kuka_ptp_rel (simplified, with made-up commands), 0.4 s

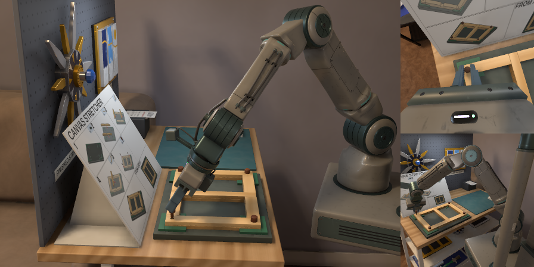R joints -41 34 22 97 -55 43 -93, 459 463 872, 49 8 -87, 16 -99 1, 14. Torso joints 408. Camera 60 1344 1386, 33 -88 -33, -93 -36 2

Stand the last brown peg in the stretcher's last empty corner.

PTP_REL {A1 -0.39, A2 0.69, A3 -0.45, A4 0.15, A5 -0.73, A6 -0.59, A7 0.92}
GRIP(0.3)
